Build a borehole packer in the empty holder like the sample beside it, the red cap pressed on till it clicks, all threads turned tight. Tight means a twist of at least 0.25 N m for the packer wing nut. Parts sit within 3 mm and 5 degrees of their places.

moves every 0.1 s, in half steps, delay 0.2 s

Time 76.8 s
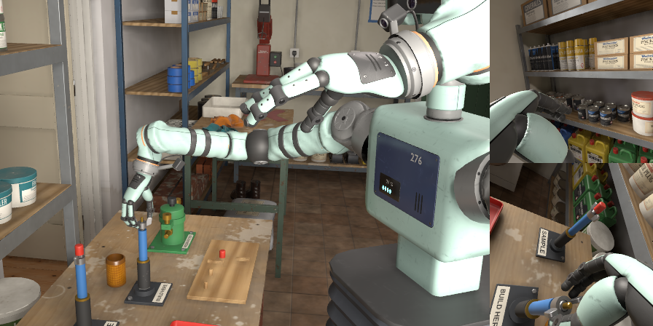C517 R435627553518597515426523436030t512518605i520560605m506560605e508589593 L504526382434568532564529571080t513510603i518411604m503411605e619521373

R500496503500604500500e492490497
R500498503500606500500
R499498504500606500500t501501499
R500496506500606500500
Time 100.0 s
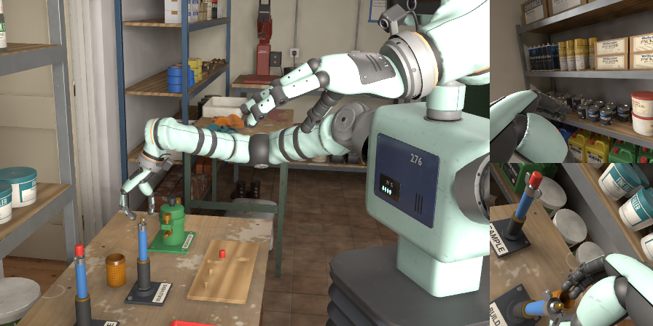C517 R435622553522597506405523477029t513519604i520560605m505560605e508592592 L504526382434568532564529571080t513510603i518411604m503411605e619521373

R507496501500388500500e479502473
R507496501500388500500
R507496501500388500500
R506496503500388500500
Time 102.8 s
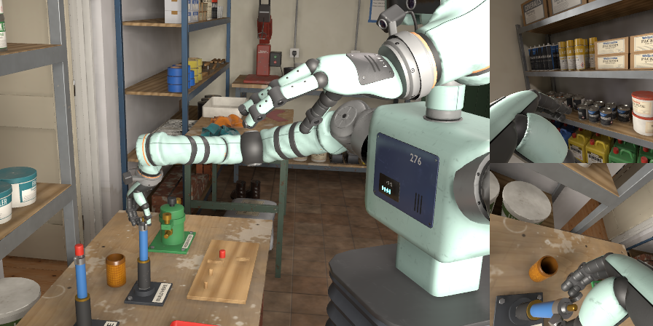C517 R434628553513598482443522579032t502517604i520560605m508562606e503589587 L503526381434568532564529571080t513510603i518411604m503411605e619521373

Rt519506500m496494498
R503498503501500499500t521506500
R504500501501474499500t523507500m495493498
R503498500499446499500t524507500
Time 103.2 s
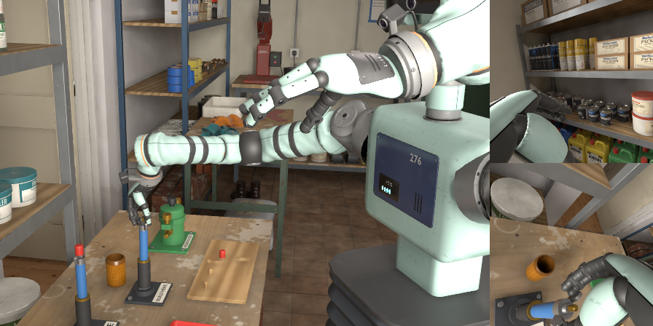C517 R434628553512598481446522581032t501517604i520560605m508562606e502588586 L503526381434568532564529571080t513510603i518411604m503411605e619521373

R503496500499434499500t522508499e518516516
R501490499500432500500t521509498m496493498
R500474497500442500500t517508497
R500456497500454500500m498492497
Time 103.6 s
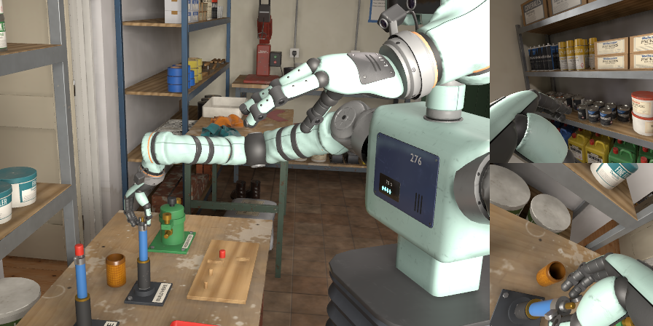C517 R435628553519597488418522552030t514518605i520560605m505561606e505590589 L503526382434568532564529571080t513510603i518411604m503411605e619521373

R501442499500468500500t510506497
R506448497500480500500t492498501m501501500
R504466499500490500500t486495502m502505501
Rt485494502m502505502
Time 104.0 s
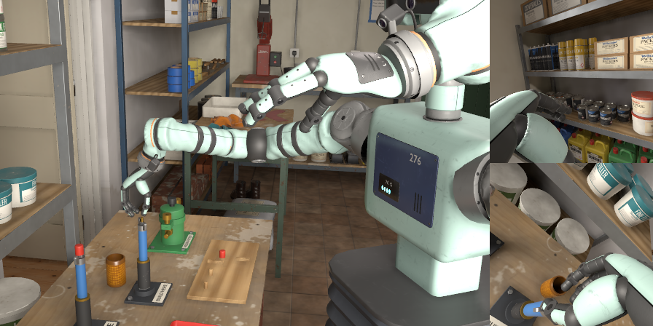C517 R434620553522597495405522523020t529525602i520560605m502554603e507588592 L503526382434568532564529571080t513510603i518411604m503411605e619521373

Rm502503501
hold
Rm501501500
hold
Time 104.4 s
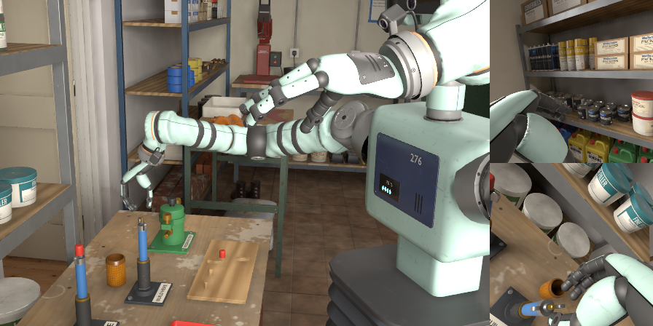C517 R435617553522597496405523520028t514519604i520560605m505559605e506586593 L503526382434568532564529571080t513510603i518411604m503411605e619521373

R508498506499504501500t500496500i500504500m500504500
R518500518496510504500
R535506538492522509500
R555514558486536511500
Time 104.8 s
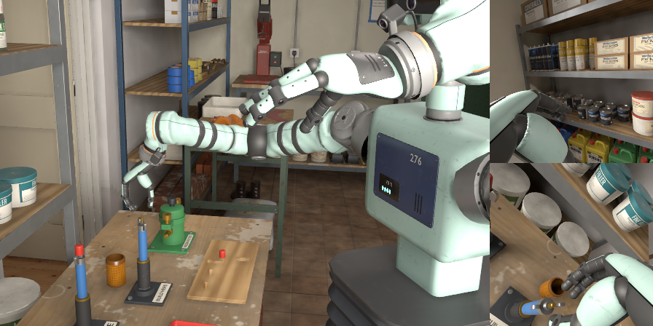C517 R435617553521598494405522522032t513517604i520562605m505562605e507586593 L503526381434568532564529571080t513510603i518411604m503411605e619521373

R568522571486544514500e588496570
R574528573487546516500e595496563
R572536572487544516500e599500553
R571542568489544517500e601512541
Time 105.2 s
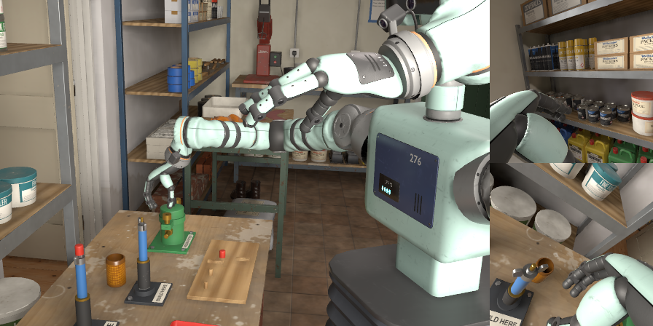C517 R447622566508598481413516546036t513515604i520564605m505564605e521585606 L503526382434568532564529571080t513510603i518411604m503411605e619522373

R569548566490544518500e602526528
R568554565493544518500e603542515
R567558563496542518500
R565560562496540518500
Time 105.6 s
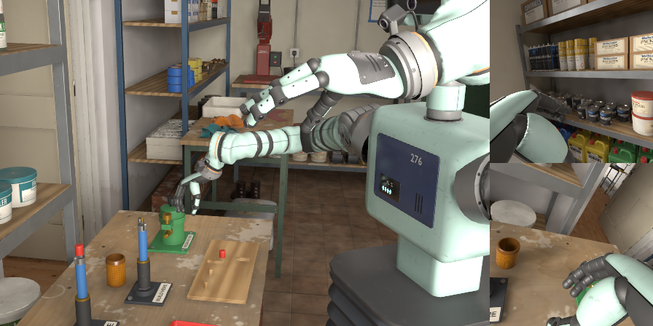C517 R462632581487595473430510571036t513515604i520564605m505564605e544588616 L503526382434568532564529571080t513510603i518411604m503411605e619521373

R564562561499540518500
R562566559500540520500
R555568552500536517500e579548466
R548566542501530513500e559540466
